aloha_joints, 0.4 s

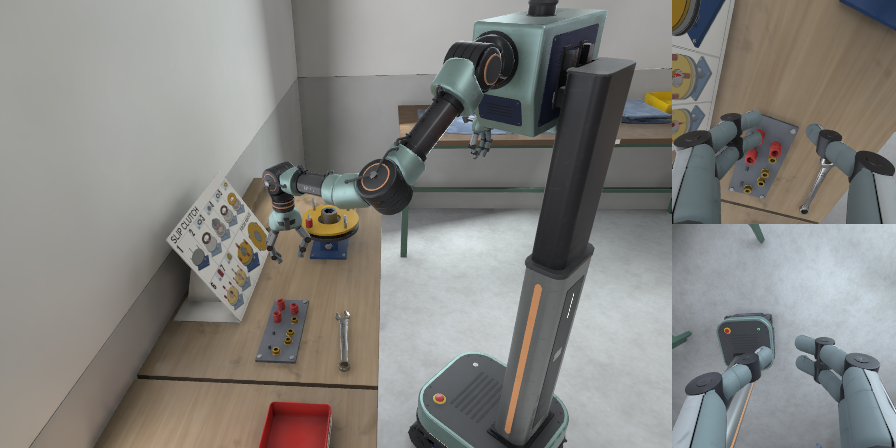R joints -8 27 121 29 -109 104, 363 -321 1040, 0 0 -100, 0 -100 0, 22, tips 0 -20 145, 12 19 146, -12 19 147. L joints 0 49 81 49 -84 54, 406 537 982, -1 0 -100, -49 -87 1, 43, tips 0 31 146, 12 -30 147, -12 -30 146. Torso joints 931. Base. Camera -502 1142 1699, 66 -56 -50, -67 -74 -4
[-0.006, 0.855, 1.422, 0.861, -1.475, 0.946, 0.34, 0.000, 0.031, 0.146, 0.012, -0.030, 0.147, -0.012, -0.030, 0.146, -0.136, 0.479, 2.109, 0.509, -1.909, 1.822, 0.17, 0.000, -0.020, 0.145, 0.012, 0.019, 0.146, -0.012, 0.019, 0.147, 0.931, 0.000, 0.000, 0.000]

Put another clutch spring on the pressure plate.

[-0.127, 0.971, 1.172, 1.054, -1.237, 0.464, 0.35, 0.000, 0.031, 0.146, 0.012, -0.030, 0.146, -0.012, -0.030, 0.146, -0.135, 0.478, 2.107, 0.508, -1.909, 1.821, 0.17, 0.000, -0.020, 0.145, 0.012, 0.018, 0.146, -0.012, 0.019, 0.147, 0.931, 0.000, 0.000, 0.000]
